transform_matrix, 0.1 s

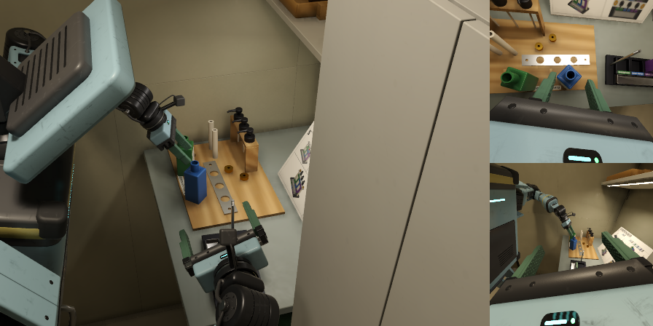R 370 -91 409, -8 99 -7, 94 10 34, 110. L 356 446 176, 58 -7 -81, -11 -99 0, 56. Base. Camera 282 -795 1081, 15 78 -60, 98 -17 2
right matrix: -0.340 0.937 -0.083 0.370 0.035 0.101 0.994 -0.091 0.940 0.336 -0.067 0.409; gripper: 0.110
left matrix: 0.806 -0.113 0.582 0.356 -0.092 -0.994 -0.065 0.446 0.585 -0.001 -0.811 0.176; gripper: 0.056
base: 0.000 0.000 0.000

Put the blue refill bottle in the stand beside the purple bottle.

left matrix: 0.806 -0.112 0.581 0.359 -0.092 -0.994 -0.065 0.445 0.585 -0.001 -0.811 0.168; gripper: 0.040
